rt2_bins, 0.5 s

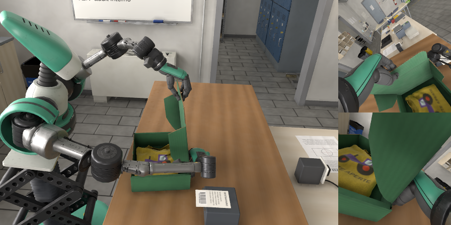R 632 -152 849, -11 37 -92, 8 93 36, 64, tips 15 7 125, 21 86 126, 4 86 125, -12 87 122, -28 89 109. L 582 -101 1138, 13 -6 -99, -99 5 -13, 0, tips 16 -44 122, 21 -57 125, 5 -58 125, -12 -57 122, -28 -55 109. Base. Camera 482 -1020 1597, 6 87 -49, 100 -6 1

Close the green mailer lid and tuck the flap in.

0 128 128 128 128 128 128 84 128 128 128 128 128 128 128 128 128 128 128 128 128 128 128 127 128 128 128 103 127 254 128 128 128 128 128 128 128 128 128 128 128 128 129 127 128 128 128 128
